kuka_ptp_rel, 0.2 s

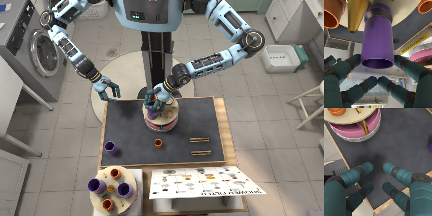R joints 24 61 -49 122 68 -57 68, 403 -138 167, 19 49 -85, 93 -36 0, 14, tips 19 -15 131, 19 15 131, -19 15 131, -19 -15 131. L joints 63 57 -85 120 63 -40 -82, 459 60 230, 35 -59 -73, 86 51 0, 42, tips 18 28 131, 19 -30 131, -19 -8 125, -19 7 125. Torso joints 882. Base. Camera 886 197 1034, -47 -8 -88, -15 99 -1

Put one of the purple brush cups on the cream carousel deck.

R: GRIP(13.8)
L: PTP_REL {A1 0.25, A2 -0.40, A3 -1.07, A4 -0.69, A5 -0.46, A6 0.83, A7 0.16}
L: GRIP(27.4)
